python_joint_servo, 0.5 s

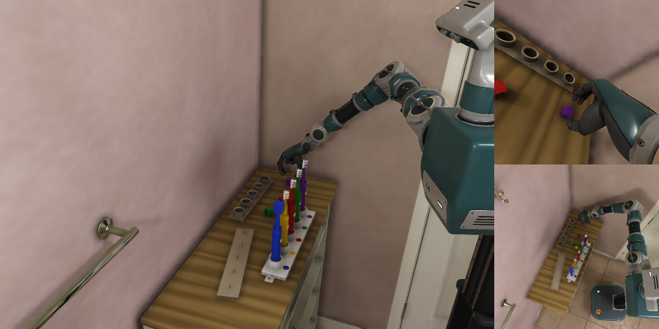R joints 47 94 -96 76 109 -7 -1, 354 -660 911, 0 0 -100, 90 -43 0, 38, tips 15 20 124, 23 74 125, 6 74 126, -10 41 66, -21 39 60. Torso joints 829. Base. Camera 489 792 1703, 2 -89 -46, -100 -3 1
arm.servo_j([0.824, 1.647, -1.667, 1.335, 1.907, -0.126, -0.013])
arm.gripper.move(0.038)
arm.move_thumb(0.015, 0.020, 0.124)
arm.move_index(0.023, 0.074, 0.125)
arm.move_middle(0.006, 0.074, 0.126)
arm.move_ring(-0.010, 0.041, 0.066)
arm.move_little(-0.021, 0.039, 0.060)
torso.move(0.829)
base.move(0.000, 0.000, 0.000)

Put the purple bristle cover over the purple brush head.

arm.servo_j([0.827, 1.599, -1.722, 1.293, 2.059, -0.080, -0.147])
arm.gripper.move(0.034)
arm.move_thumb(0.015, 0.022, 0.124)
arm.move_index(0.023, 0.072, 0.125)
arm.move_middle(0.006, 0.071, 0.126)
arm.move_ring(-0.010, 0.041, 0.065)
arm.move_little(-0.021, 0.039, 0.059)
